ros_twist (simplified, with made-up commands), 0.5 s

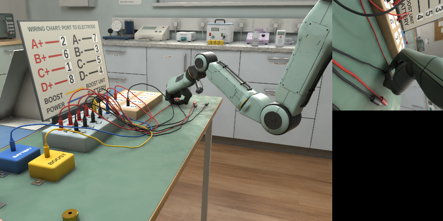R 579 -295 724, 3 -53 -85, 100 6 0, 0, tips 22 49 129, 25 64 130, 8 54 76, -13 52 68. Base. Camera 235 881 1084, 31 -90 -30, -94 -33 1

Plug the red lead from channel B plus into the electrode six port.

twist: {linear: {x: 0.000, y: 0.000, z: 0.000}, angular: {x: 0.00, y: 0.00, z: 0.00}}
gripper: {position: 0.009}
thumb: {thumb_x: -0.002, thumb_y: -0.035, thumb_z: 0.005}
index: {index_x: -0.006, index_y: 0.033, index_z: 0.006}
middle: {middle_x: 0.000, middle_y: -0.002, middle_z: 0.023}
ring: {ring_x: 0.000, ring_y: -0.006, ring_z: 0.023}
cmd_vel: {linear: {x: 0.000, y: 0.000}, angular: {z: 0.000}}
